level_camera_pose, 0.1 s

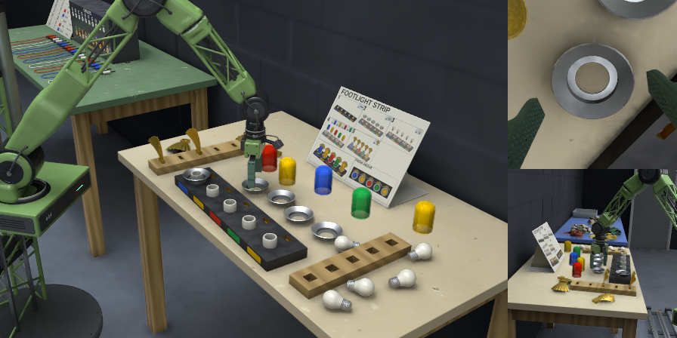R 5 907 1788, 0 100 0, -20 0 -98, 104. Base. Camera 959, 0 44 90, 100 0 0
R501727697500600500480500402104 B500500500

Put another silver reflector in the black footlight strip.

R501730697500600500480500402104
